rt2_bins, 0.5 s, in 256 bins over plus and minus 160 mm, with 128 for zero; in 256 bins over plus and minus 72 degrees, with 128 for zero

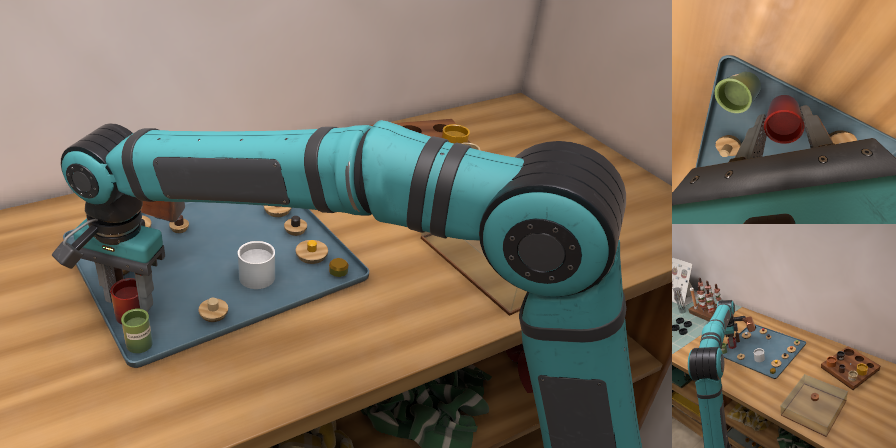R 448 623 42, 0 0 -100, 43 90 0, 47. Base. Camera -353 460 748, 80 -13 -59, -13 -99 4

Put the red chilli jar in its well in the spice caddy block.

0 144 110 185 128 128 124 170 128 128 128
